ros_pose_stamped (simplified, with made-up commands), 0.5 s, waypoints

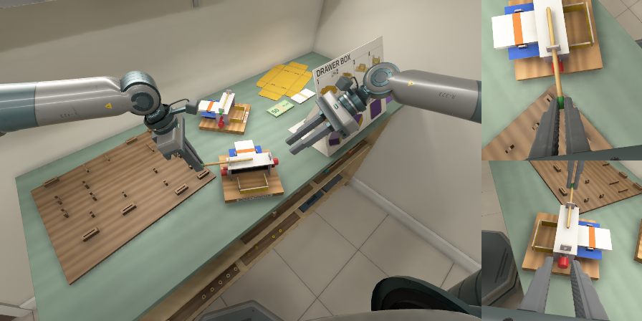R 526 -275 130, 5 70 -71, 100 -7 0, 28. L 553 2 90, -2 -31 -95, -100 7 0, 9. Base. Camera 131 -21 580, 63 -16 -76, -24 -97 0
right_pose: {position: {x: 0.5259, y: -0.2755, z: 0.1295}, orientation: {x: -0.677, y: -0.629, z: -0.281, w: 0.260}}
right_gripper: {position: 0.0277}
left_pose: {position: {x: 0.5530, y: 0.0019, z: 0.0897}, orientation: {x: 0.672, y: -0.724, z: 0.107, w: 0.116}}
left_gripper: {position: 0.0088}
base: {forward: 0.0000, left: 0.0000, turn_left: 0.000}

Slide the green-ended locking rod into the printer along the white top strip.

right_pose: {position: {x: 0.5259, y: -0.2753, z: 0.1296}, orientation: {x: -0.677, y: -0.629, z: -0.281, w: 0.260}}
left_pose: {position: {x: 0.5492, y: -0.0467, z: 0.0896}, orientation: {x: 0.673, y: -0.723, z: 0.109, w: 0.115}}
left_gripper: {position: 0.0001}
